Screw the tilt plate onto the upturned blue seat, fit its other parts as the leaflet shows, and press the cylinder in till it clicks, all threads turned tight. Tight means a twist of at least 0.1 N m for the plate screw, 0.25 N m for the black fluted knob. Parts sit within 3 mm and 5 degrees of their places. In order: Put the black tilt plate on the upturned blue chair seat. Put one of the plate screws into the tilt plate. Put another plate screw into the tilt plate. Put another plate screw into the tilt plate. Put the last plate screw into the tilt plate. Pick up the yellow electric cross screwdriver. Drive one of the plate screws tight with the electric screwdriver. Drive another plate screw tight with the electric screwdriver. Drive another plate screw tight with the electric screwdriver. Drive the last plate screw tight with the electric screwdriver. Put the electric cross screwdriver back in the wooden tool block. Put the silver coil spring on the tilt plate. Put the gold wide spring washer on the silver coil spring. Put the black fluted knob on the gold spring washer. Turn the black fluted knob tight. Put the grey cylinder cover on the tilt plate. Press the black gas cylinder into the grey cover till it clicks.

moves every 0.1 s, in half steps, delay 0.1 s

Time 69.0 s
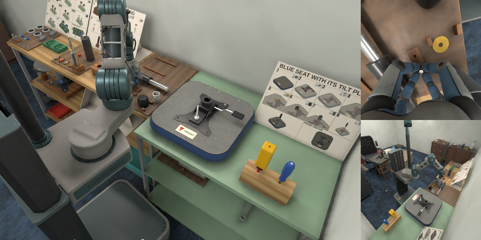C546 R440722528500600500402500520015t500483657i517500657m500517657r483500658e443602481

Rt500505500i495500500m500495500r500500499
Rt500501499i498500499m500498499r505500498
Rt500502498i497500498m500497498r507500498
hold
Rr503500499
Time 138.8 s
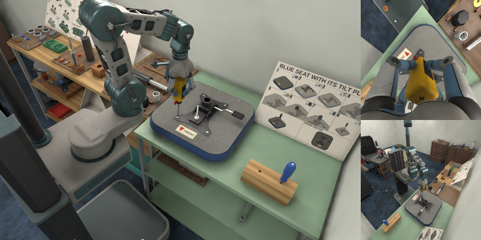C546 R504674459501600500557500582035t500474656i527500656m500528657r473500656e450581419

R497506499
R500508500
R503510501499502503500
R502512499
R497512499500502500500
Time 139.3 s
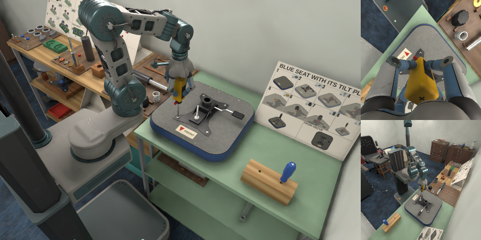C546 R504674459501600500557500582035t500474656i527500656m500527657r473500656e451581419

R497512499500502500500
hold
R499512498
R503498501500500500500
hold
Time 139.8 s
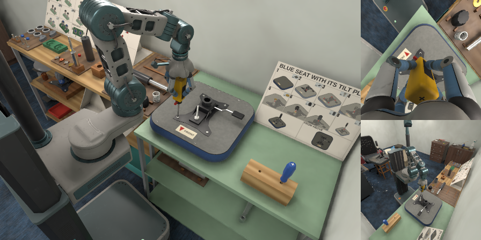C546 R504674459501600500557500582035t500474656i527500656m500527657r473500656e451581419

R501500502
hold
hold
R501500502500498500500
R501496502500492500500
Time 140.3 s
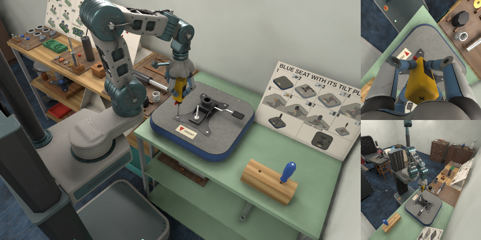C546 R505674459500600500555500583035t500474656i527500656m500528657r473500656e451581419

R502480499500492500500
R503460495501498497500
R515446481501502497500
R535446466
R560454445500504500500
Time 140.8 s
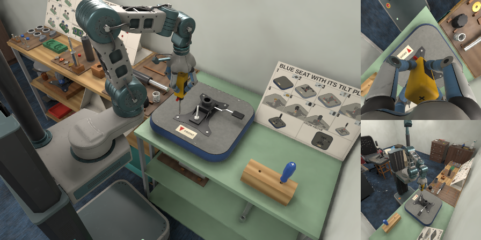C546 R507666456502600500552499586035t500474656i527500656m500527657r473500656e449581417

R578466429
R588480420
R593492416500502500500
R593498416
R590502413501502497500
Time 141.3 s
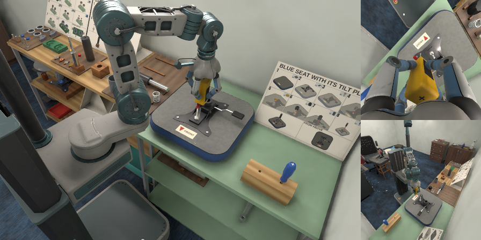C546 R528660437501600501553499585035t500474656i527500656m500527657r473500656e459581414

R590506415501502497500
R592510414
R593512416499504498500
R591514417
R589516415501502497500
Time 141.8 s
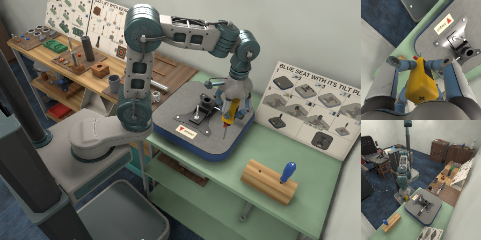C546 R553662414501600501555498583035t500474656i527500656m500527657r473500656e479582408

R587516418501502497500
R583516425
R576516436499502498500
R566514443
R555512449501502497500
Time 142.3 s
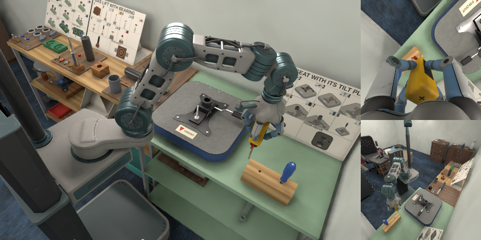C546 R574667394501600502556498583035t500474656i527500656m500527657r473500656e501589398

R544510459
R533508471
R519502486
hold
hold
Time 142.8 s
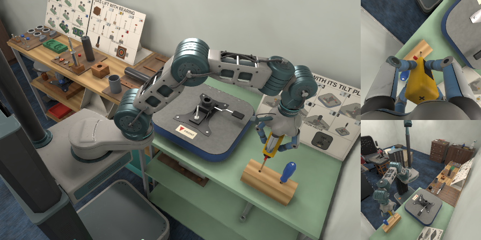C546 R583670386502600502557497582035t500474656i527500656m500527657r473500656e511596392

R498498501499500498500
hold
hold
R499500503
R499504503
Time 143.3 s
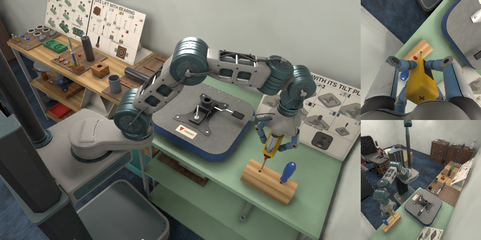C546 R583670386503600502557496582035t500474656i527500656m500527657r473500656e510595392

R499508503
R499508503
R499510503
R498510501
R500510500
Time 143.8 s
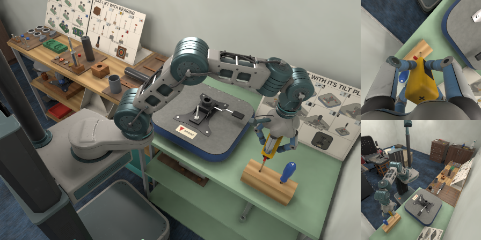C546 R583672386503600502557496582035t500474656i527500656m500527657r473500656e510595392

R500508500
R500508500
R498508501
R498510501
R500510500
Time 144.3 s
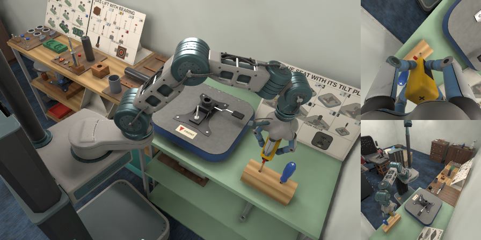C546 R583675386503600502557496582035t500474656i527500656m500527657r473500656e511596392

R500508500
R500506500
hold
hold
R498498501
R498508501
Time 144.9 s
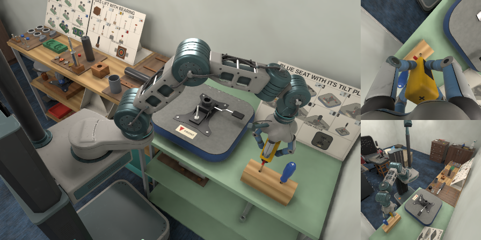C546 R583678386503600502557496582035t500474656i527500656m500527657r473500656e511596392

R500520500
R500526500
R500526500
R498526501
R500526500
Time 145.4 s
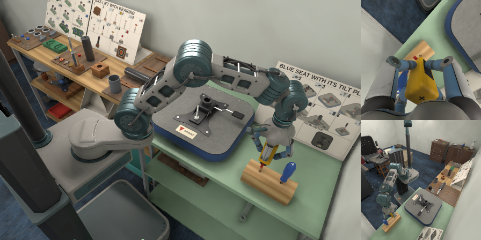C546 R583683386503600502557497582035t500474656i527500656m500527657r473500656e512597392

R500524500
R500522500t500522489i467500481m500464479r533500481
R500514500t500508497i488500495m500487495r512500495
Rt500499500i501500500m500501500r499500500
Rt500497500i503500500m500503500r497500500
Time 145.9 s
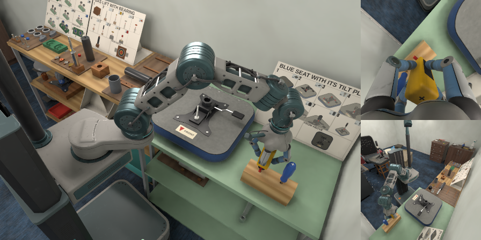C546 R583689386503600502557496582036t500473656i527500656m500528658r473500657e514599392

Rt500495500i505500500m500505500r495500500
Rt500491500i508500500m500509499r492500500
Rt500492501i508500501r492500501
Rt500495501i505500501m500505500r495500501
Rm500501500
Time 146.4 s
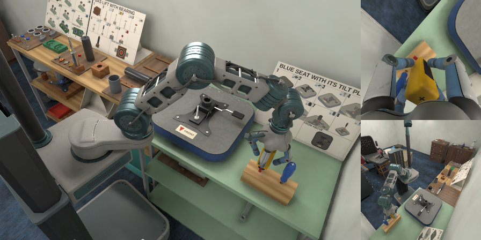C546 R583689386503600502557496582054t500464656i536500657m500537657r465500657e514599392

hold
hold
R500468500
R500434500
R498406501
R498392501
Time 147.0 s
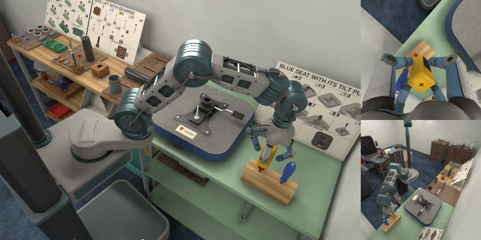C546 R583680386503600502557496582056t500462657i538500658m500538657r463500658e512597392

R499382503501498502500
R491384511501492502500t500504500i495500500m500495500r505500500
R461424542498480501500
R431472572498470501500t500504500
R413504595499464503500t500507498i489500496m500490497r512500496
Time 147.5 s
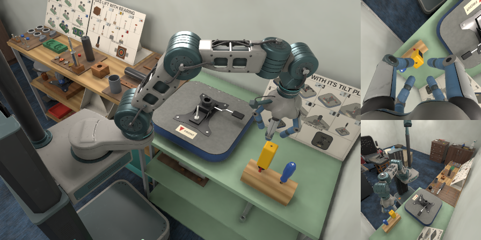C546 R578655392503600502549497587049t500466657i534500658m500534657r466500658e506592394

R412520593499462503500t500500501i499500500m500499500r502500500
R413528590501462502500t500500501r499500501
R414532592500462500500t500498501r495500501
R413534590498464501500
R415536590499464503500
